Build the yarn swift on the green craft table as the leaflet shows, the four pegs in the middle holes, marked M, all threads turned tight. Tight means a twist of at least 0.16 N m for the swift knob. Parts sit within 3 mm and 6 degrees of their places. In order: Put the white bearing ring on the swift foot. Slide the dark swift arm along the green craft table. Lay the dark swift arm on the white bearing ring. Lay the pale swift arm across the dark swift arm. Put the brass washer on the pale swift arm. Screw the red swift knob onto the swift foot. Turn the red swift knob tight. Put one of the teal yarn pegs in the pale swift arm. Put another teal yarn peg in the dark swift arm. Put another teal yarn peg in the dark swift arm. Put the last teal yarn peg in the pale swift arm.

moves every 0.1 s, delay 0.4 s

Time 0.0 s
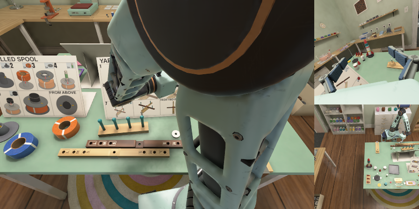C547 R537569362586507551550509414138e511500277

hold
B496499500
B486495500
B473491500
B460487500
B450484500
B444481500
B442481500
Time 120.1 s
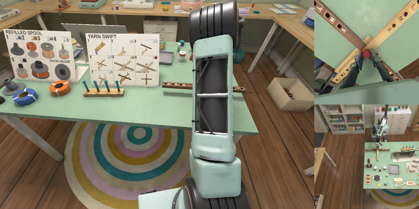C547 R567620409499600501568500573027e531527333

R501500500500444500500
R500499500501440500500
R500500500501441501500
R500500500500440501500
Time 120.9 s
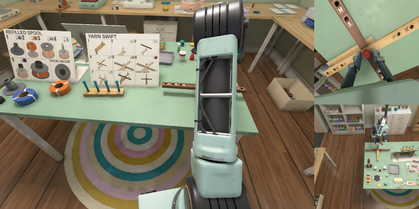C547 R567621409499600500526500597036e532527333

R500500500500440501500
R500500500501441500500
R500500500501441500500
R500500500500440500500
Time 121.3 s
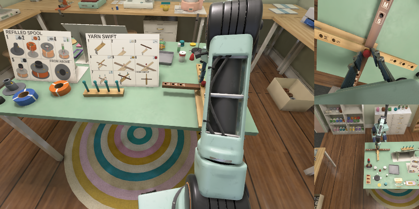C547 R567621409500600500441500581036e538525331

R500500500500441501500
R499500500501441501500
R500500500501440500500
R500500500501440500500
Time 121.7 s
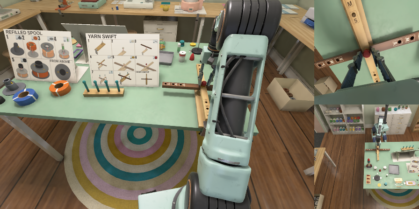C547 R567621409500600500400500504036e544524329

R500500500500441500500
R501500500500441500500
R500500500501440500500
R500500500501440501500
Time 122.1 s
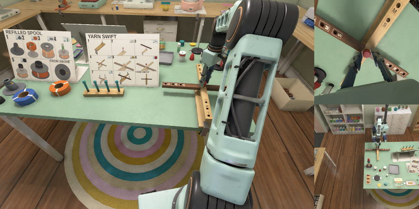C547 R567621409500600500434500425036e549524328

R500499500500440501500
R501500500500446500500
R500500500501465500500
hold
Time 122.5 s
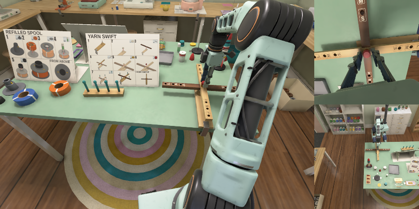C547 R567621409500600500517500402036e555525327

hold
hold
R500501500500525500482
R500501500499550500500
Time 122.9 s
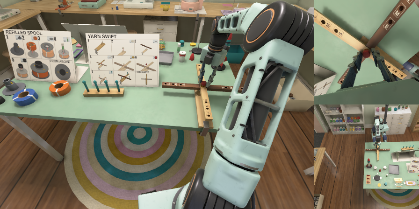C547 R567621409500600500573500432036e560527326

R499500500499559500500
R500500500499560499500
R500500500499559499500
R500500500499559500500
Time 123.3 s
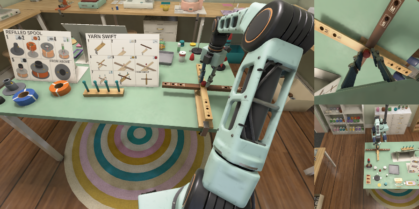C547 R567621409500600500554500416029e559526326

R500500500499559500500
R500500500499559500500
R500500500499561500500
R500500500499560500500
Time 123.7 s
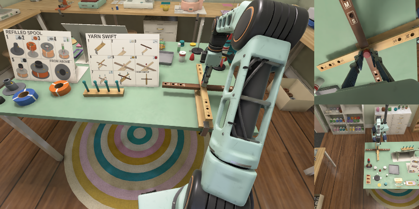C547 R567621409500600500468500405027e553525327

R500500500499560500500
R500500500499560500500
R500500500499560500500
R500500500499560500500
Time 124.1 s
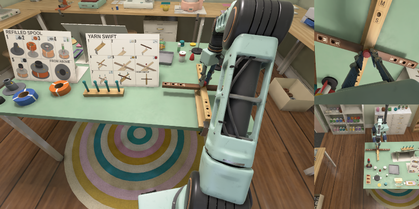C547 R567621409500600501406500465027e547524328

R501501500499560500500
R501501500499560500500
R501501500499559499500
R500501500499559499500
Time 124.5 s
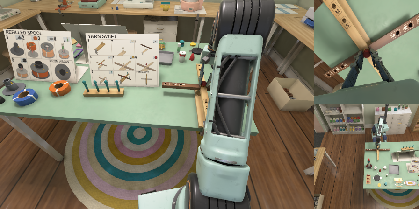C547 R567621409500600500414500551027e542525330

R501501500499560499500
R501501500499560499500
R501501500499559499500
R500501500499560499500
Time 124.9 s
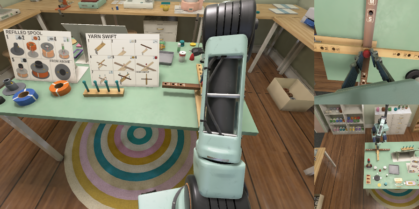C547 R567621409499600500486500599027e536526332

R500501500499559499500
R500501499499551500510
R500501499499510500500
R500500500500466500500
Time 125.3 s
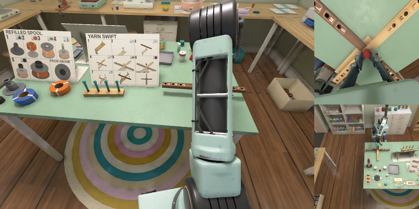C547 R567621409500600501569500573026e531527334

R500499501500444500500
R500500500500439500500
R500500500500439500500
R500499500501440501500
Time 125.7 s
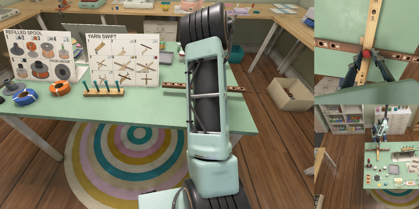C547 R567621409500600500592500540037e527529335

R500499500501441501500
R500500500500441500500
R500500500500441500500
R500500500500440500500
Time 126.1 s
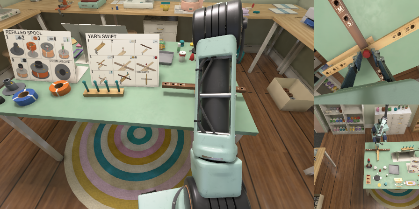C547 R567621409500600500526500597037e532527333

R501500500501440501500
R500500500501440501500
R500500500500440500500
R499500500500440500500
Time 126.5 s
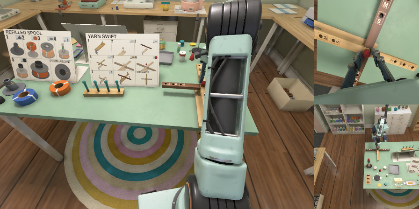C547 R567621409500600500442500581037e538525331

R500500500500441501500
R501500500500440501500
R500500500501441500500
R500500500501440500500
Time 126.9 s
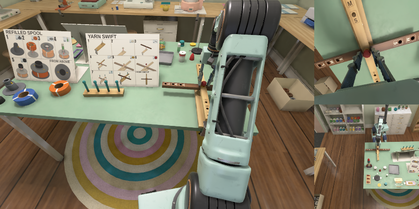C547 R567621409500600500400500505037e544525329

R500499500501441500500
R500500500500441500500
R500500500500441500500
R500500500500440500500
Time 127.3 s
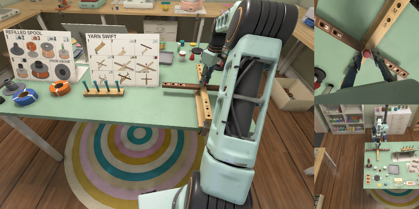C547 R567621409500600500434500425037e549525328

R500500500501441501500
R500500500501446501500
R501500500500465500500
R500500500500487500500
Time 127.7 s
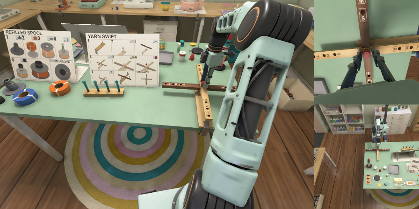C547 R567621409500600500518500402037e555525327

R500500500500498500500
hold
R500500500500505500479
R499500500500525500500
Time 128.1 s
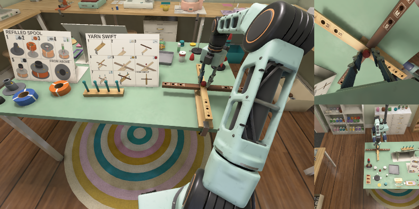C547 R567621409500600500573500431037e560527326

R499500500500547500500
R499500500500558500500
R500500500499560500500
R500500500499559500500
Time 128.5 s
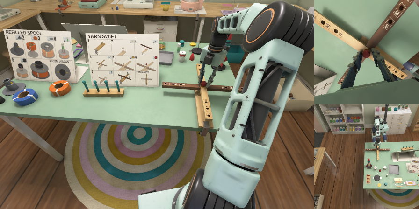C547 R567621409500600500568500427034e560527326

R500500500499560500500
R500500500499560499500
R500500500499560499500
R500500500499560500500
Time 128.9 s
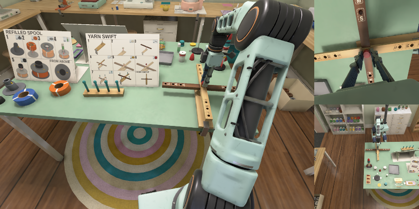C547 R567621409500600500490500400027e555525327

R500501500499560500500
R500501500499560500500
R500501500499560500500
R500501500500560500500
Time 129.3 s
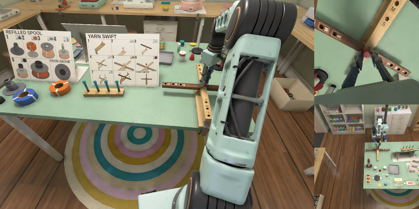C547 R567621409500600500416500445027e549524328

R500501500500560500500
R500501500499561500500
R500501500499560500500
R500501500500560500500
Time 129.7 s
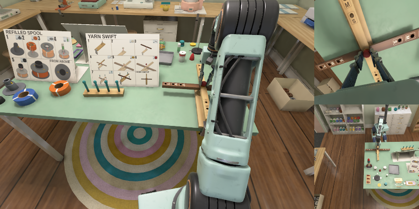C547 R567621409500600500405500530027e543525330

R500501500500560499500
R500501500499560499500
R500501500499559500500
R500501500499560500500
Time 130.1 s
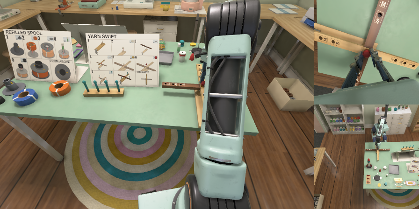C547 R567621409500600500465500594027e537525331

R500501500499559499500
R500501500499559499500
R500501500499552500510
R500501499500511500500
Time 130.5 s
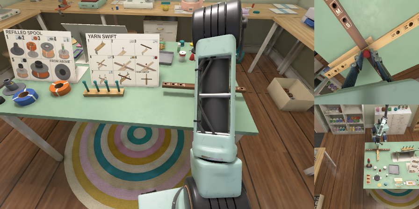C547 R567621409499600501551500586027e532527333

R500501499500465500500
R500500500500444500500
R501500501500441500500
R500500500500441500500
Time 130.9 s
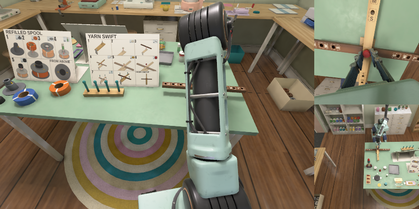C547 R567621409500600500596500527029e527529335

R500499500500441500500
R500499500500441500500
R500500500500440501500
R500500500500440501500
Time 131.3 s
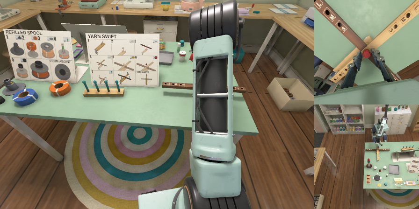C547 R567622409500600500547500588037e531527333

R500499500501441501500
R500499500501441500500
R501500500500441500500
R500501500500440500500
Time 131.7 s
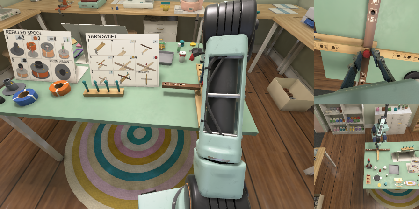C547 R567621409500600500460500592037e536526332

R500501500500441501500
R500499500500440501500
R500500500500440500500
R500500500501441500500
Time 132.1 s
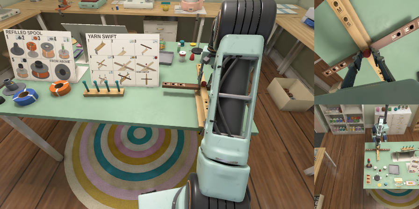C547 R567621409500600500404500527037e542525330

R500500500501441500500
R500500500500441500500
R500500500500440500500
R500500500500441500500
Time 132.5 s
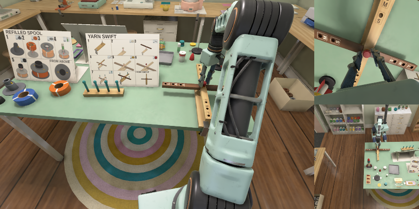C547 R567621409500600500419500441037e548525328

R500500500500441501500
R500500500501441501500
R501499500501445500500
R500499500500465500500
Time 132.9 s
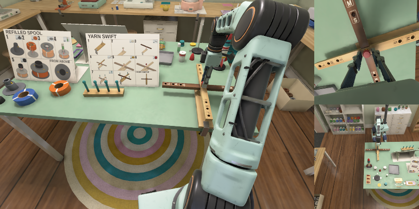C547 R567621409500600500495500400037e554525327

R499500500500487500500
R500501500500498500500
hold
R501501500500504500479
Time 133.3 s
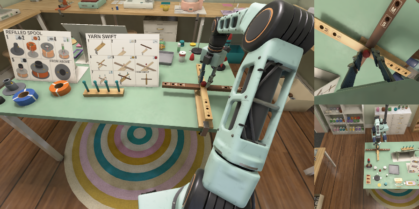C547 R567621409500600500569500428037e559526326

R500500500500525500500
R500500500500547500500
R500500500499558500500
R501500500499561500500
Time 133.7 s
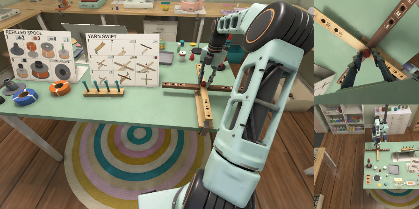C547 R567621409500600500572500431037e560527326

R501500500499561500500
R500500500500487500500
hold
hold
